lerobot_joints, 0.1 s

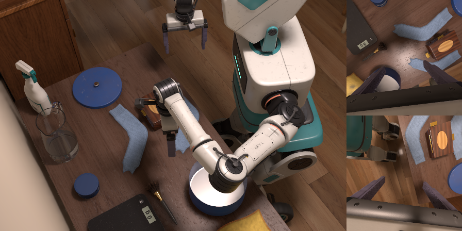R joints 103 57 -74 132 -66 104 -11, 301 -211 170, -1 0 -100, 100 0 -1, 128. L joints 112 43 -92 109 -71 97 -113, 408 170 170, 0 0 -100, 0 -100 0, 128. Torso joints 237. Base. Camera 462 971 1523, -5 -54 -84, -99 13 -3
{"right_j1.pos": 103.1, "right_j2.pos": 57.0, "right_j3.pos": -74.5, "right_j4.pos": 132.3, "right_j5.pos": -66.1, "right_j6.pos": 104.3, "right_j7.pos": -10.6, "right_grip.pos": 100, "left_j1.pos": 111.6, "left_j2.pos": 42.8, "left_j3.pos": -92.1, "left_j4.pos": 109.2, "left_j5.pos": -70.8, "left_j6.pos": 96.5, "left_j7.pos": -112.7, "left_grip.pos": 100, "t1.pos": 236.6, "forward.pos": 0.0, "left.pos": 0.0, "turn_left.pos": 0.0}

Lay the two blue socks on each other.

{"right_j1.pos": 103.3, "right_j2.pos": 57.1, "right_j3.pos": -74.4, "right_j4.pos": 132.6, "right_j5.pos": -65.9, "right_j6.pos": 104.3, "right_j7.pos": -10.4, "right_grip.pos": 100, "left_j1.pos": 111.7, "left_j2.pos": 42.9, "left_j3.pos": -92.0, "left_j4.pos": 109.6, "left_j5.pos": -70.8, "left_j6.pos": 96.5, "left_j7.pos": -112.5, "left_grip.pos": 100, "t1.pos": 236.6, "forward.pos": 11.1, "left.pos": 0.0, "turn_left.pos": 0.1}
